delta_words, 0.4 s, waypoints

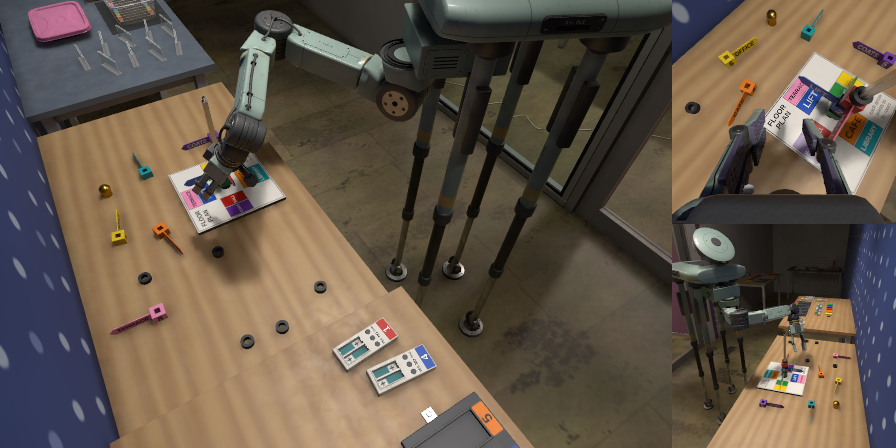R -312 794 813, -52 82 24, 40 -1 92, 48. Base. Camera 944, 0 76 65, 100 0 0

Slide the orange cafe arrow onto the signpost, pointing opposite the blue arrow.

R left 78 down 37 near 51 tipnear 1 cw 15 B500500500
